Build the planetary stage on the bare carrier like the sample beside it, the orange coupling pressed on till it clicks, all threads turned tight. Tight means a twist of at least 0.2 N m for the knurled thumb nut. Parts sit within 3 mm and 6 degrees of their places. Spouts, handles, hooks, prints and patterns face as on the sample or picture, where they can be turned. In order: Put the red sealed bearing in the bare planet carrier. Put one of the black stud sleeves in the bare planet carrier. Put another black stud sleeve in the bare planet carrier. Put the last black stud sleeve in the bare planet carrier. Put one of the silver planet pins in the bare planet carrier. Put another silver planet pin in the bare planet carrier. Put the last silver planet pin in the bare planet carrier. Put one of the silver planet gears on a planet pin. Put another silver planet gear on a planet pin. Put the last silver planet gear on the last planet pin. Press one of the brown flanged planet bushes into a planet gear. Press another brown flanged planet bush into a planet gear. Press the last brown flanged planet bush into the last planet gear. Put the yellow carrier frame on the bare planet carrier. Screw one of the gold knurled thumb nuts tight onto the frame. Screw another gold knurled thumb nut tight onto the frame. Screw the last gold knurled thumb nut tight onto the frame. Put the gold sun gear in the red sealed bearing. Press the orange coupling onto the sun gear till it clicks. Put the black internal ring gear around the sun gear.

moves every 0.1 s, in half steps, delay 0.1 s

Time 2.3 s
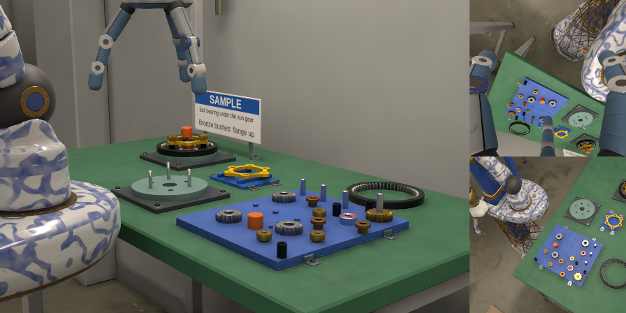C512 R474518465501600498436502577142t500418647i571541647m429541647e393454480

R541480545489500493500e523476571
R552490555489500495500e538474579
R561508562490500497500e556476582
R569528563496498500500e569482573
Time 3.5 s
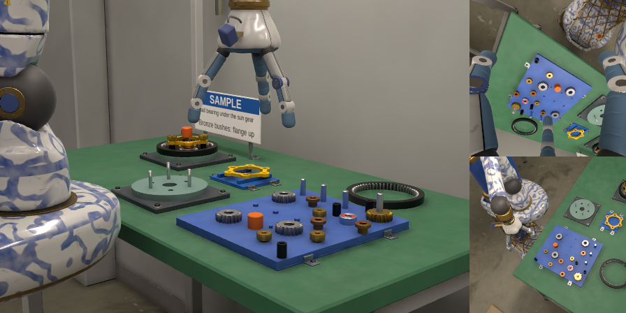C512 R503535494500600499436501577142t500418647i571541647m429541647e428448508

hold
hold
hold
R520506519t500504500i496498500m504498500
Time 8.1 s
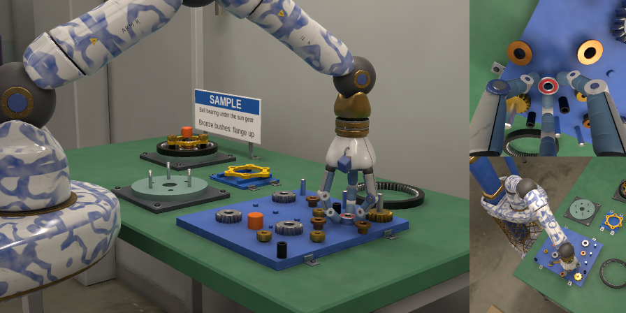C512 R550589541500600500432500573028t500479647i519511647m481511647e482484527

R500496500t500516492i480488488m520488488
R500480500m520489489
R498460502
R480446512
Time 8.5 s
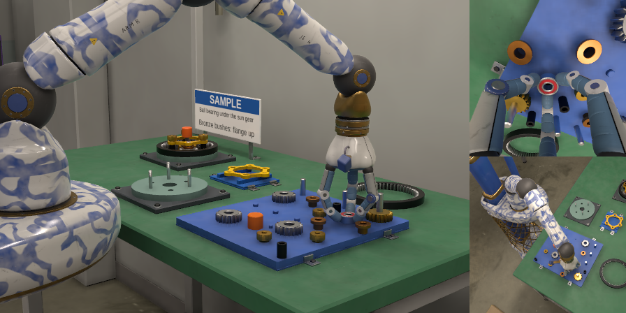C512 R550588541500600500432500573026t500479646i518511646m482510646e481484527

R460442527500502500500
R440444543
R427452551500502500500e441446523
R418460556500502502500e436448524
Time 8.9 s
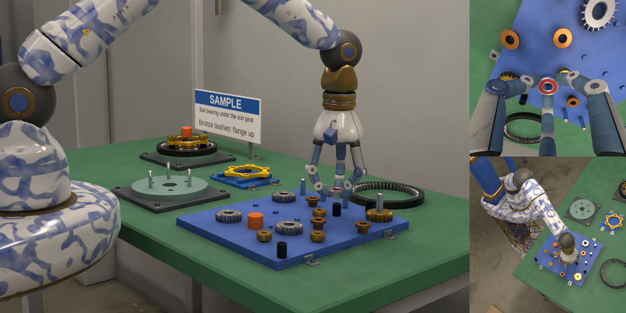C512 R543576546501600500432500574026t500479646i518511646m482510646e474475528

R414466558500502502500
R414470558500502502500
R414474558500504502500
R412478559
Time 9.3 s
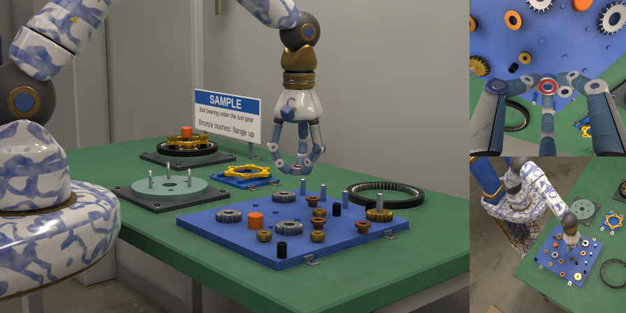C512 R526569558501600500433500575026t500479646i518511646m482510646e461464532

R412482561500502502500
R412486561500502502500
R412490559
R412492559500502502500
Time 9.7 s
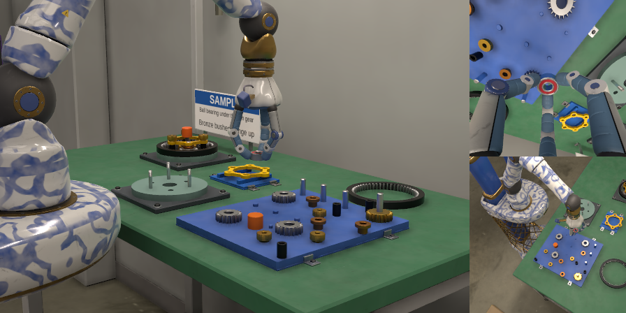C512 R507565571501600500435500576026t500479646i518511646m482510646e449458534

R412496561
R414502562500504500500
R414508560
R412514559
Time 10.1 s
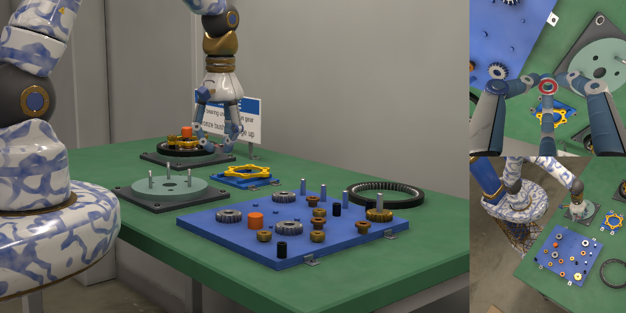C512 R489565584501600500436501577026t500479646i518511646m482510646e441456537

R414524558500502502500
R421540555500504502500
R429550550
R447554536502502500500
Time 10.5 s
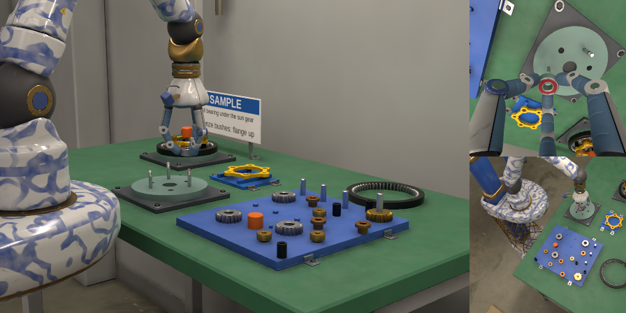C512 R471570596501600499438501579026t500479646i518511646m482510646e437457542

R467554522502502500500
R485546510
R493536505500502500500
R498520500
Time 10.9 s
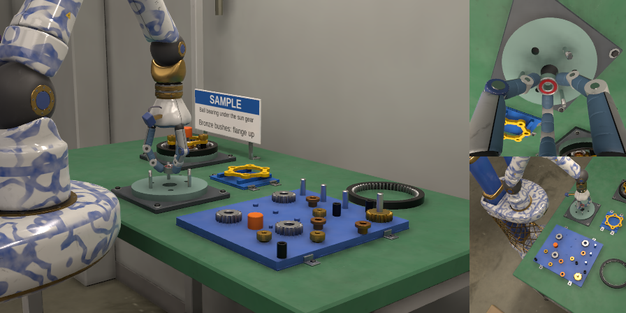C512 R463581601500600500439500579026t500479646i518511646m482510646e437461550

hold
hold
hold
hold
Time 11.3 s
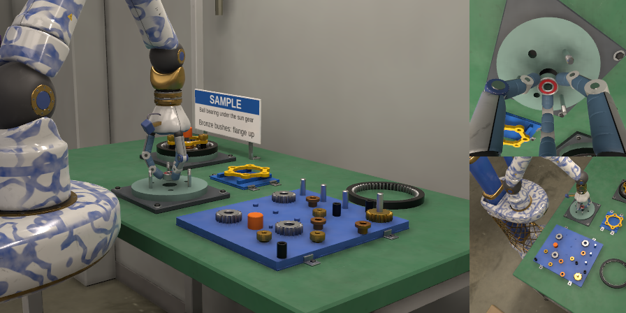C512 R463584601501600500440501580026t500479646i518511646m482510646e438462551

R500502500
R498506498502500500500
R498508498
R498510498e495504507
R500512498
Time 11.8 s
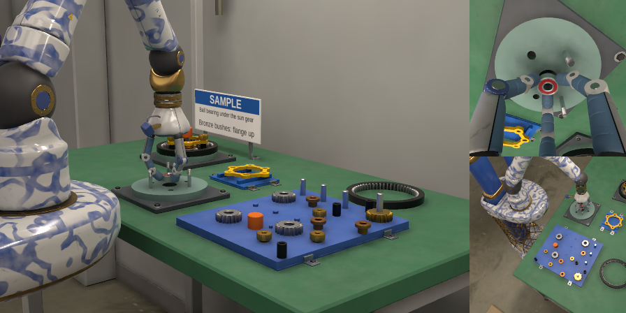C512 R463585601500600501440500580026t500479646i518511646m482510646e438462552

R500512500
R500510500
R500510500
R500512500
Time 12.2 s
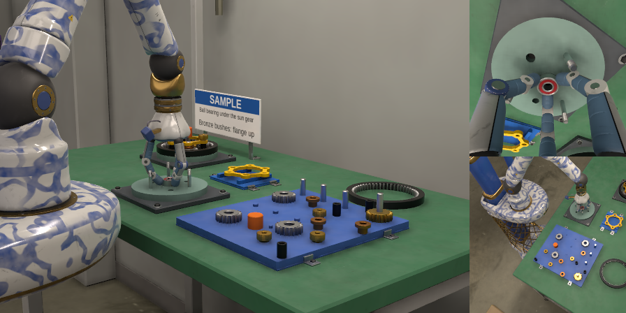C512 R463587601500600501440500580026t500479646i518510646m482510646e438463553

R500500500
hold
hold
hold
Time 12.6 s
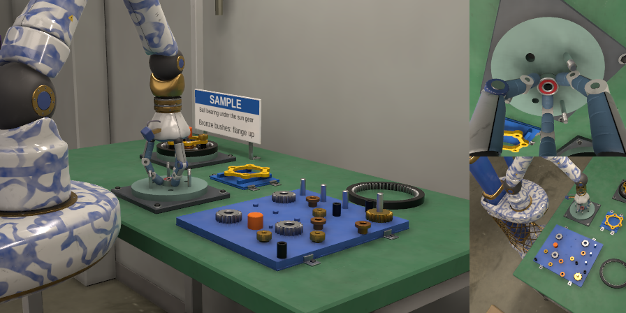C512 R463587601500600501440500580026t500479646i518511646m482510646e438463553

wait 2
R500498498t500514494i482490491m518490491
R500496498t500506497i492495496m508495496
R500492500t500499500i500499500m501500500
R500488500t500499500i501500500m499500500
R500484500t500499500i501501500m499501500
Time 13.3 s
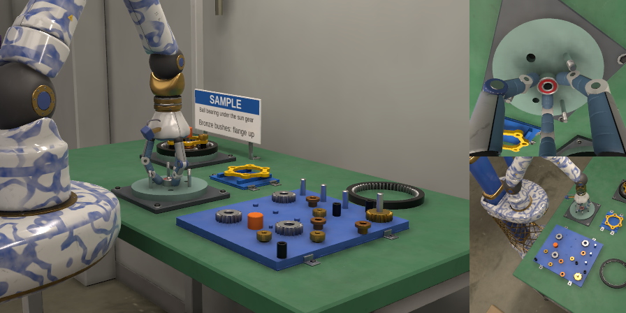C512 R463586601500600501440500580029t500477646i520511647m480511647e438463553

R500482500t500499499i501501499m499501499
R500488500t500497499i503502499m497502499
Rt500497500i503502500
Rt500497501
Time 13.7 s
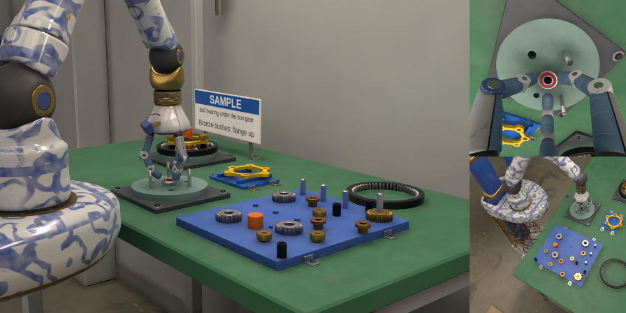C512 R463583601500600501440500580035t500475646i522513646m478513646e437461551

Rt500498501m498501501
Rt500501501i498499501m501499501
Rt500507500i493496500m507496500
Rt500512500i490494500m511494500
Rt500503499i496498498m504498498
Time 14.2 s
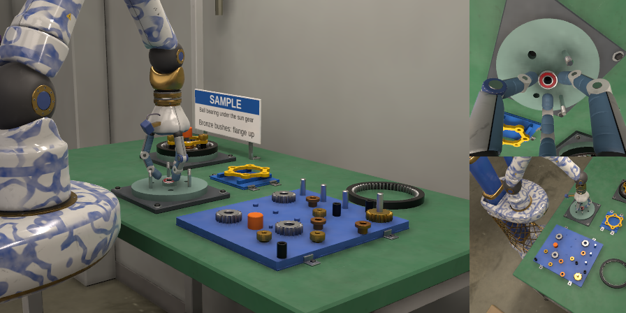C512 R463584601500600501440500580029t500478647i520511647m480511647e437461551

Rt500508497i490494495m510494495
Rt500503500i497498500m503498500
Rt500504499i496498499m505497499
Rt500508496i491495495m510495495
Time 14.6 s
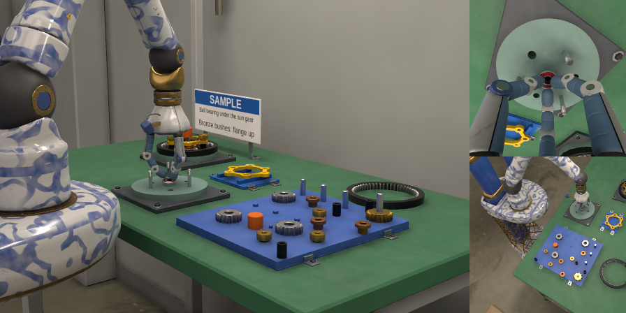C512 R463584601500600501440500580012t500485646i512507645m488507645e437461551

Rt500499501i501501501m499501501
Rt500503500i497498499m503498499
Rt500496503i505503504m495503504
Rt500501500i499499500m502499500
Rt500497502i503502503m496502503
R500504500t500498501
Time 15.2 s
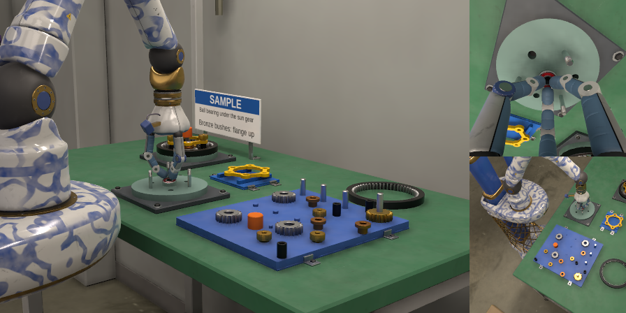C512 R463584601500600501440500580007t500487646i510506645m491505645e437461551

R500508500
R500512500i501501500
R500514498
R500518498m497502501
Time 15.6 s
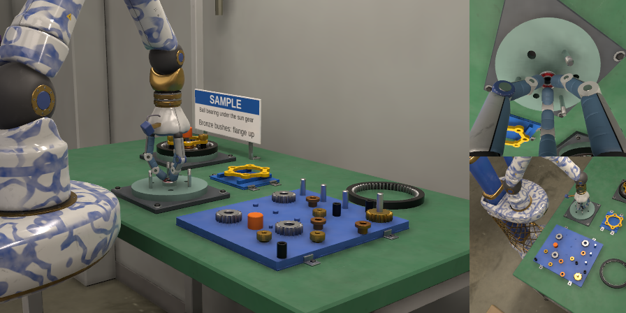C512 R463584601501600501440500580011t500485647i512507647m490506646e437462552

R500518498
R500520498i502501502m496502502
R500524498i503501502
R500526500i504502503m495502503
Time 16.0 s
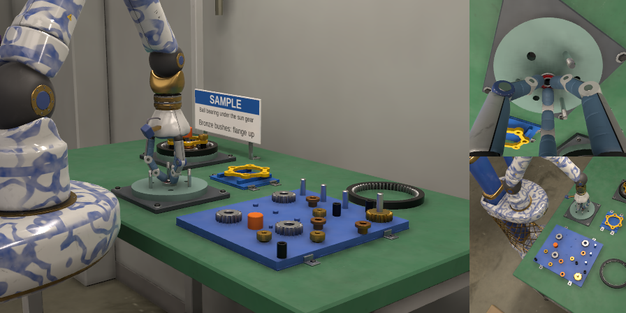C512 R463586601501600501440499580010t500485647i510506645m490506645e438462553

R498522500
R498524500
R498530500i505502503m495502503
R498534500i505502503m495502503
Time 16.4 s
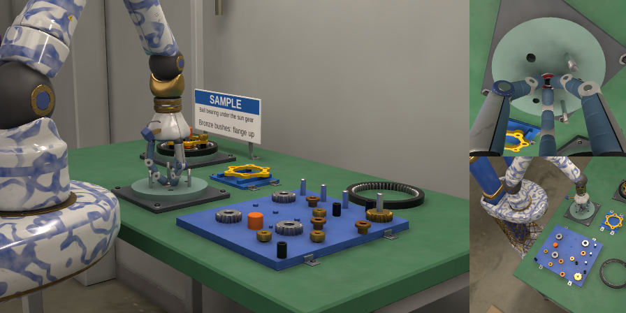C512 R463587601501600501440500580010t500486646i510506645m489507646e438463554

R502502502500500500500t500499502i506503503
R500502502
Ri506503503m495502503
Ri503502502m498501501
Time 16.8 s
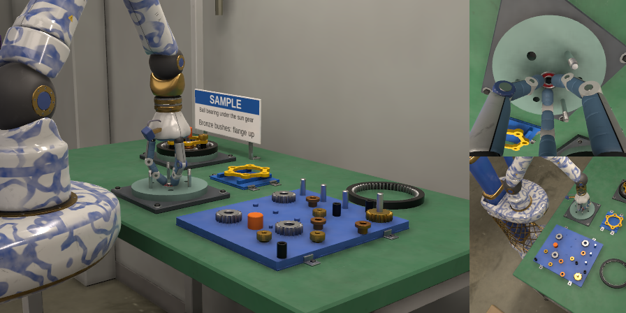C512 R463587602501600501440500580014t500486647i513507647m486507647e438463553

Rm499501501
Rt500499500
Rt500500499i502502501m500501500
R498488498498500502500t500494499i507505501m495504500
R498460498t500492500i510506501m492506500
R515432490500506500500t500494500i506504500m495504499
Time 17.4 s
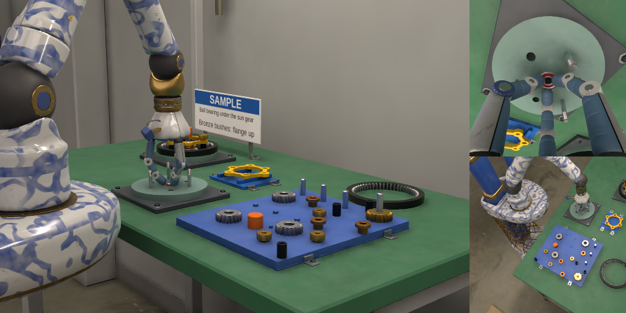C512 R463586601501600501440500580018t500484646i515509647m485508647e438463553

R539420477500512500500i501500499m499501499
R567432462500516500500
R587454450500518500500m501499500
R596474444498518502500
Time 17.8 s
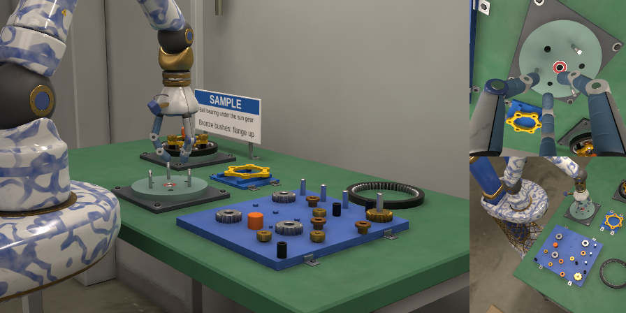C512 R470572597501600501445500584029t500478646i520512647m480512647e436457544

R600486442498518502500i499500500
R602494442498518500500
R600498442500518498500
R600502442500518498500
